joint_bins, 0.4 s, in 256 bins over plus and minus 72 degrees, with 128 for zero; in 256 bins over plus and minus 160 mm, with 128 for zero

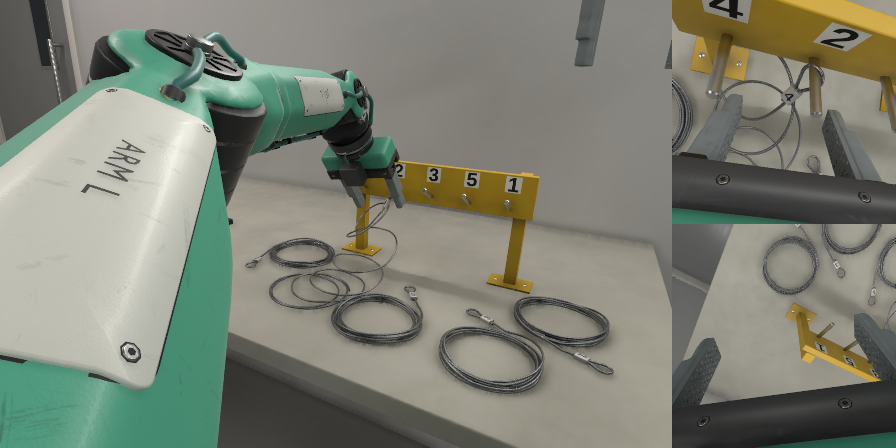R joints 138 22 -125 61 -46 102 -151, 656 -223 364, 0 0 -100, 0 100 0, 110. L joints 104 4 -114 34 -47 58 -13, 878 16 134, 36 -45 -82, -61 -78 15, 66. Torso joints 452. Camera 171 196 333, 94 -14 -32, -14 -99 2

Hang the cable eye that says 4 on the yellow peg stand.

128 128 128 128 128 128 128 255 129 129 128 130 128 128 128 153 128
